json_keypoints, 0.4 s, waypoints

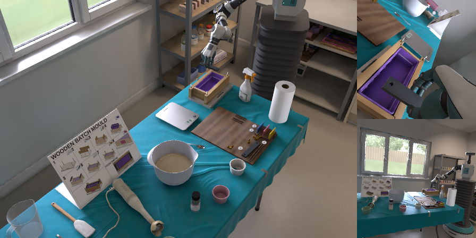R 412 -444 147, 3 -1 -100, 93 -36 3, 23, tips 15 28 124, 24 66 125, 6 66 125, -10 43 56, -22 42 51. Base. Camera 2351 -213 1434, -72 -16 -67, -22 98 0
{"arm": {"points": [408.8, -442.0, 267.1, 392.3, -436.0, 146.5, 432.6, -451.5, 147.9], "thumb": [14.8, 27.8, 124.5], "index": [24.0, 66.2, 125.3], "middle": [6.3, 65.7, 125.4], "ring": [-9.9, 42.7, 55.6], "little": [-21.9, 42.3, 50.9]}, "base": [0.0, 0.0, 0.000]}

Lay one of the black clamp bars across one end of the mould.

{"arm": {"points": [398.5, -407.1, 264.6, 388.8, -403.6, 144.2, 415.4, -414.0, 145.1], "thumb": [16.0, 42.4, 120.6], "index": [23.4, 60.9, 124.1], "middle": [5.6, 57.3, 122.5], "ring": [-9.9, 42.9, 55.3], "little": [-21.4, 41.8, 51.2]}, "base": [0.1, 0.0, 0.000]}
